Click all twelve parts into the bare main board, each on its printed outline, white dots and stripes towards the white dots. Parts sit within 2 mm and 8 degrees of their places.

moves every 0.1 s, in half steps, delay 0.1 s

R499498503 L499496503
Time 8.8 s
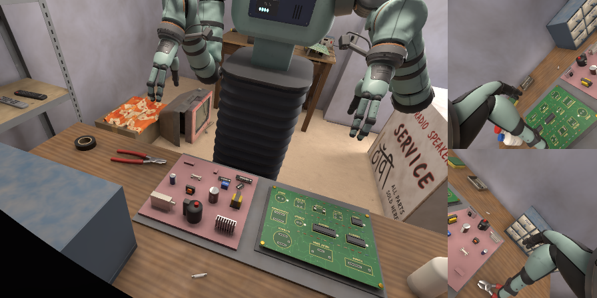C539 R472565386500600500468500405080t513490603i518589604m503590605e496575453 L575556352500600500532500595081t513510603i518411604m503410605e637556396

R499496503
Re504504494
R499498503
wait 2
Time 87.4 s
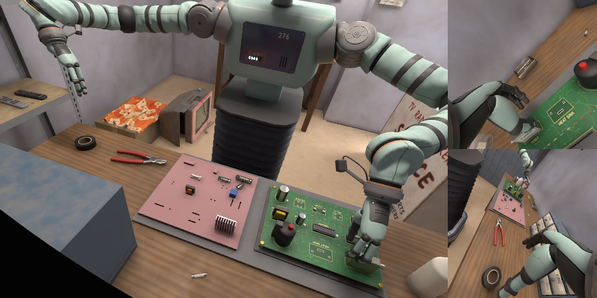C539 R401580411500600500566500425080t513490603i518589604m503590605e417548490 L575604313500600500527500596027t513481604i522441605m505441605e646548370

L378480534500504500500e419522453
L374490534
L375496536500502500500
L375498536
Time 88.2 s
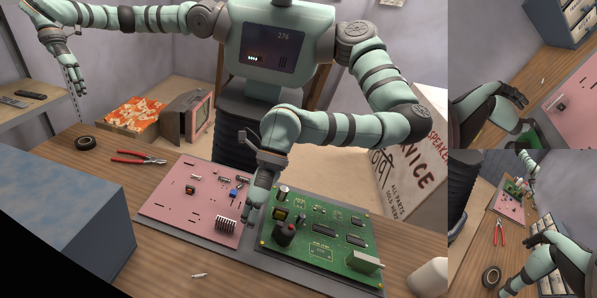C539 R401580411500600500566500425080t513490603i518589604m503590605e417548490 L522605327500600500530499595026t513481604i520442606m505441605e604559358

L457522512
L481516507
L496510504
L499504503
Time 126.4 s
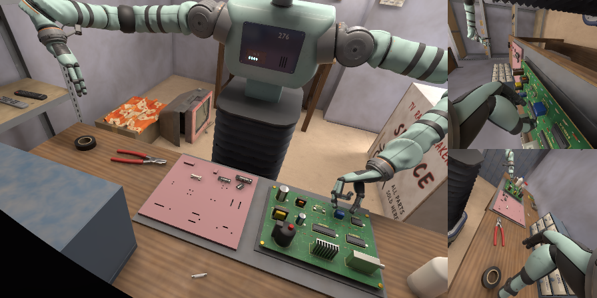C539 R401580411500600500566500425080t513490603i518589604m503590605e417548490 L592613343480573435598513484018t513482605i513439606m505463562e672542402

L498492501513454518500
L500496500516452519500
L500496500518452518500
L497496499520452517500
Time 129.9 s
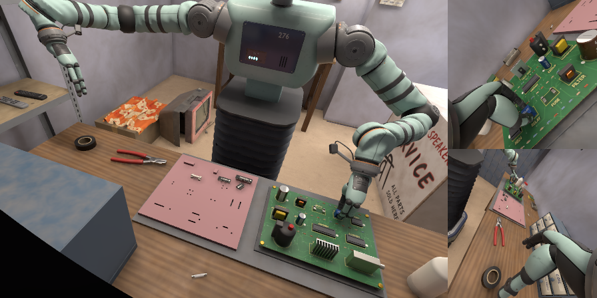C539 R401580411500600500566500425080t513490603i518589604m503590605e417548490 L592619342500600500532500595002t513471604i513450606m506463560e662576405

L503516501i511544467m500500497
L503522501t506462475
L503528501
L504528498i511545468m500500498
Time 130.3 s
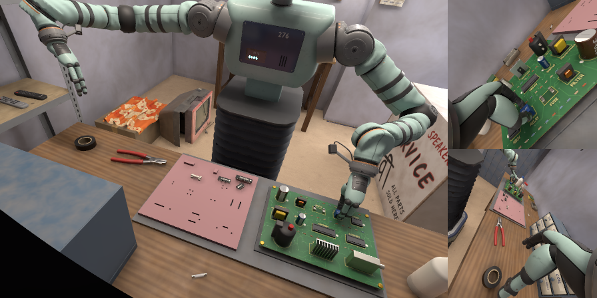C539 R401580412500600500566500425080t513490603i518589604m503590605e417548489 L592619343500600499532501595001t513469603i513448606m506463556e662577406

hold
L502520499
L502512499m500500498
L504504498
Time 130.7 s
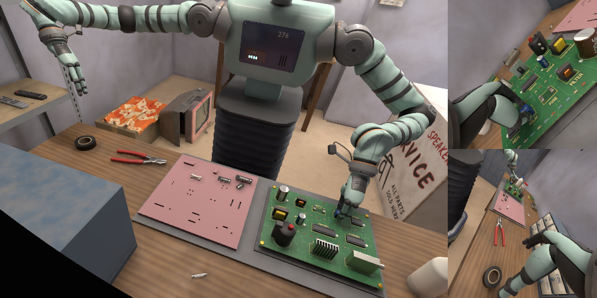C539 R401580412500600500566500425080t513490603i518589604m503590605e417548489 L592619343499600499532502595001t513469603i513448606m506463555e662576406

L502494499
L502490499
L502490499
hold
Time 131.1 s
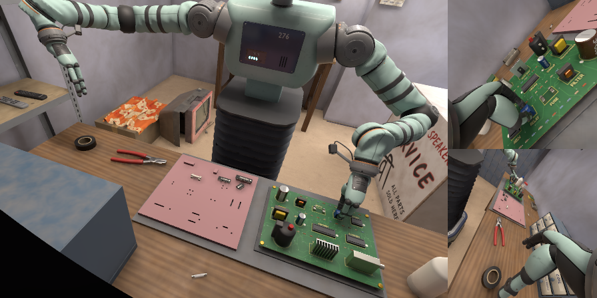C539 R401580411500600500566500425080t513490603i518589604m503590605e417548489 L592619342500600500532500595001t513469603i513448606m506463553e662576405

L502490499
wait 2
L502494499t502478491i505526489
L502496499t499500500i500501500
L501498502t500501500i500499500
Lt500500499i500498500
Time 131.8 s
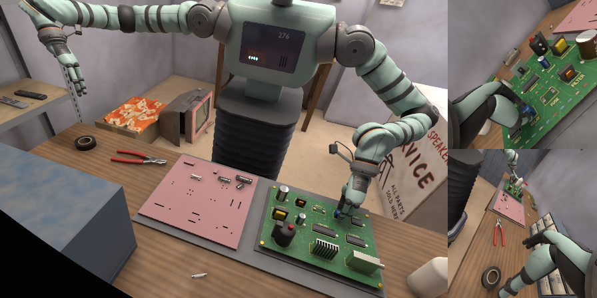C539 R401580411500600500566500425080t513490603i518589604m503590605e417548490 L592619342500600500532500595003t513471604i513448606m506463553e662576405

L503496501t500500499i500498499
L503492501t500501499i499498499
L501484502t500507500i500494499m500500503
L501478502t500507501i500496500
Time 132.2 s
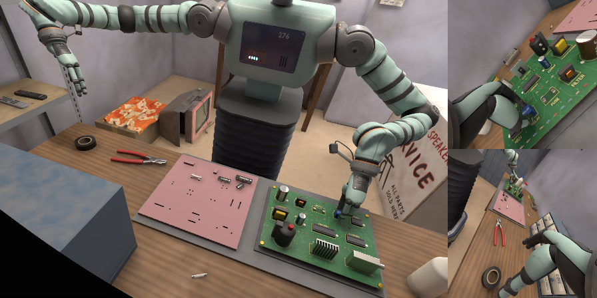C539 R401580411500600500566500425080t513490603i518589604m503590605e417548490 L592618342500600500532500595007t513473603i512444606m506463553e663575405

L503478501t500505501i500498500m500502504
L501478502i500501500m500501506
L500482500
L502490499m500500502
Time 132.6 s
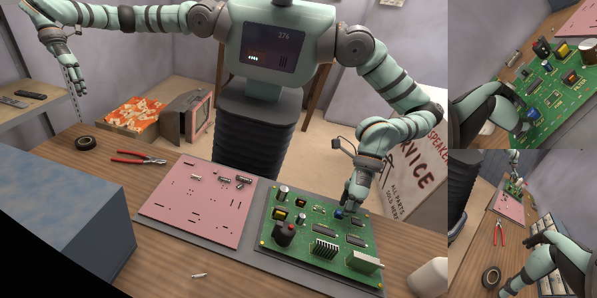C539 R401580411500600500566500425080t513490603i518589604m503590605e417548490 L592614342500600500532500595014t513479604i512441606m506464559e663573403

L503494501m499500502
hold
Lm500499501
Lm500499501
hold
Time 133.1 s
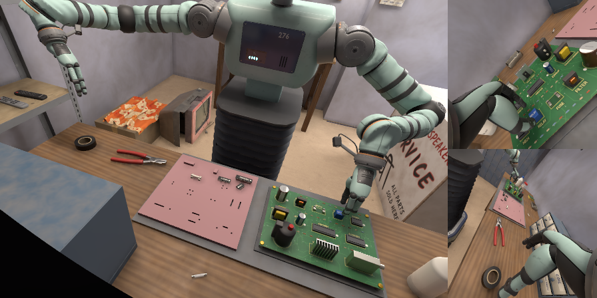C539 R401580411500600500566500425080t513490603i518589604m503590605e417548490 L592613342500600500532500595014t513479604i513442606m505464562e663572403

Lt500503501i500496501
Lt500512502i500486501
Lt500523501i500476500
Lt500526498i500475497
Lt500519497
